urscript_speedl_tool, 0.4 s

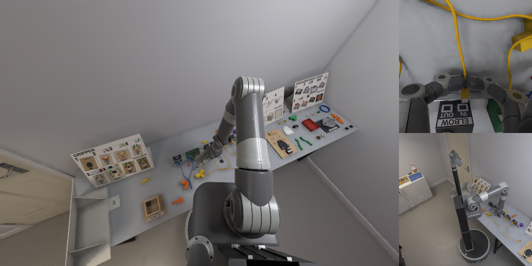R 90 1005 441, -14 99 1, -90 -12 -41, 0, tips 0 -12 157, 30 126 155, 0 10 159, -30 126 155. Base. Camera 1043, 0 83 56, 100 0 0

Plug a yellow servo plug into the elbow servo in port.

speedl(in_tool([-0.025, -0.010, -0.011, -0.06, 0.14, -0.01]), a=5)
rq_move(255)
set_thumb([0.000, 0.000, 0.000])
set_index([0.000, 0.000, 0.000])
set_middle([0.000, 0.000, 0.000])
set_ring([0.000, 0.000, 0.000])
set_base([0.000, 0.000, 0.000])
